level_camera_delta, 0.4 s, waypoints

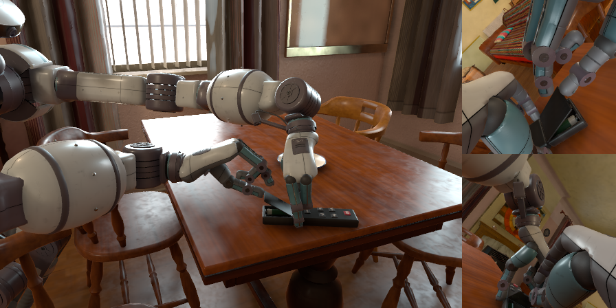R 63 320 632, 78 62 -7, 62 -78 -4, 1, tips 21 43 153, 24 74 155, 9 54 93. L 142 381 625, 9 100 -4, 7 3 100, 30, tips 20 -22 153, 23 -90 155, 8 -56 78. Camera 403, 0 37 93, 100 0 0

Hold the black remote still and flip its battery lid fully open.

R494508501500500500499t501504498i501494498m500500498 L515497499499498496509t500507500i499492500m500501505
